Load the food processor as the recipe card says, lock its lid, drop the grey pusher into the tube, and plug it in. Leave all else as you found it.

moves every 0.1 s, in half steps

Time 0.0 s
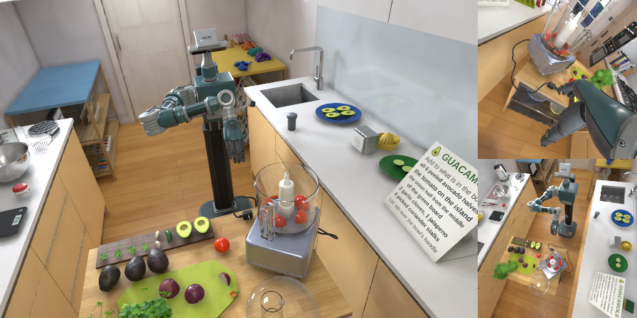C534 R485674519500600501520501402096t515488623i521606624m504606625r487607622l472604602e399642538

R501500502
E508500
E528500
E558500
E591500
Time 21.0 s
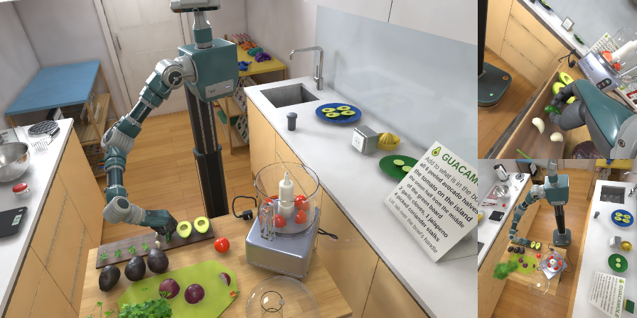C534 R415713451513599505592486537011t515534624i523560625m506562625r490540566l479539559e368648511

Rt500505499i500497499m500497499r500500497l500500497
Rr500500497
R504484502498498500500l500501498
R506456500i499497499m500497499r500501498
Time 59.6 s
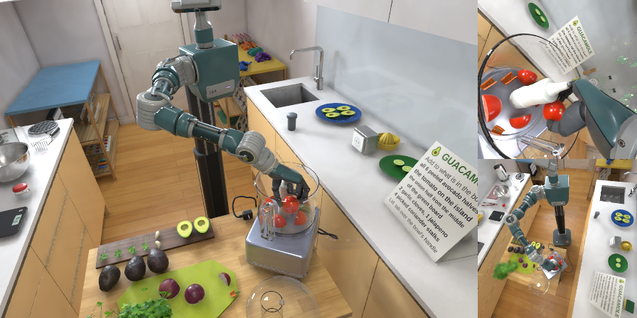C534 R525662427505596473598501521045t515518624i523577625m506579625r490542556l478542551e427595463

R500526504e508516500
R500512504
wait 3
Rt500506499i500497500m500497499
Rt500501500i500499500m500499500
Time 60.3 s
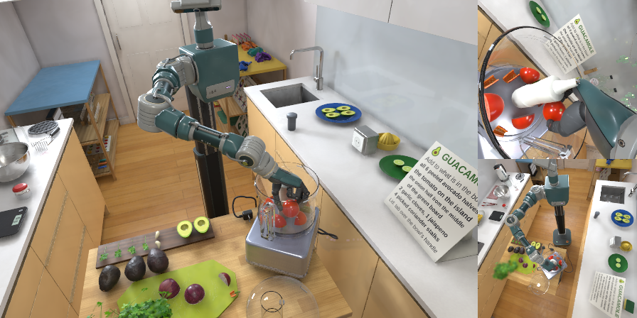C534 R525665427506596473598500521045t515518624i523578625m506579625r490542556l478542551e428596463

Rt500499500i500501500m500501500
Rt500499500i500502500m500502500
Rt500498500i500502500m500503500
Rt500495500i500504500m500504500r500500503l501498502
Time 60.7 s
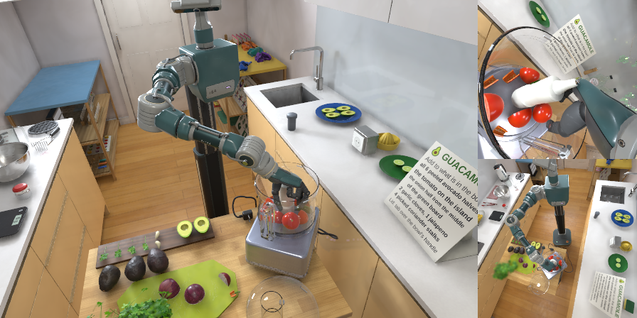C534 R525665427506596473598500521049t515516624i524579625m506581625r490542556l478542551e428596463

Rt500495500m500502500r500499504l500499503
Rr501497504l500498506
Rr500499505
Rr500500504l500500503
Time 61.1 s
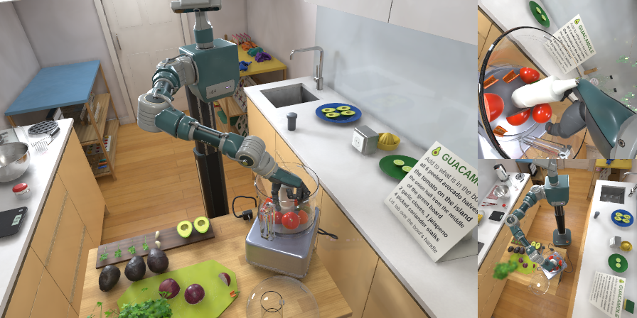C534 R525665427506596473598500521056t515511624i524582625m506583625r490540561l478539557e428596463

R500498504r500501503l501500502
R500496504r500500502
R500480504r500500502
R500456504l500500501
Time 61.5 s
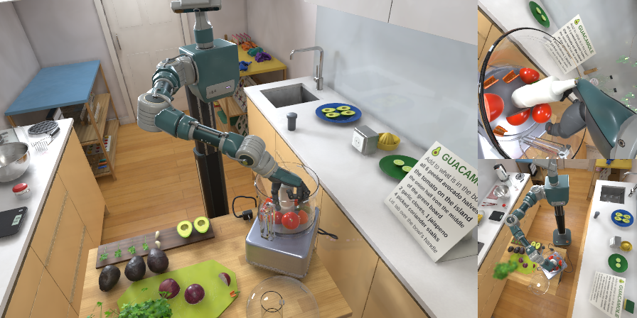C534 R525664427505596473598500521056t515511624i524582625m506583625r490540565l479539559e427596463

R494428500500502500500r500500501
R480404497502506500500e476450503
R455404488502514500500
R423426476504526502500
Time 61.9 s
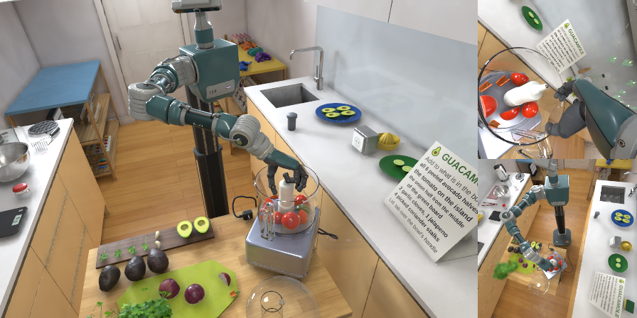C534 R521646425505596473599500516057t515511624i524582625m506583625r490540566l478539560e421586464

R396456467506536502500
R386480462508540500500e413484516
R382500466508540500500e419490518
R382510472508542500500e415496524
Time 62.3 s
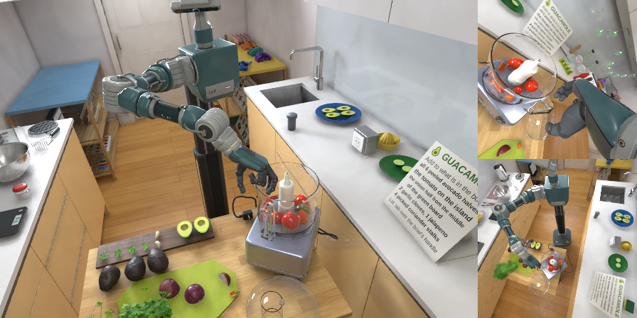C534 R496641418498598479599499488057t515511624i524582625m506583625r490540566l478539560e403581467

R383522488508546500500e415504528
R386536506508548498500e416510532
R393552523508548498500
R404564541508546498500
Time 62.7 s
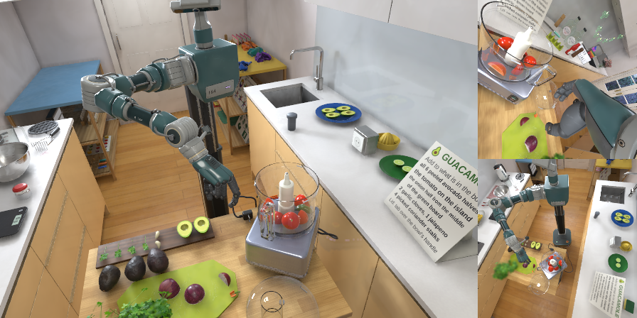C534 R472649418494599486589499454057t515511624i524582625m506583625r490540566l478539560e384583475

R419574556508544496500
R429580564508542496500e436550539
R431582568506540496500e442550541
R433582569506540494500e446540543
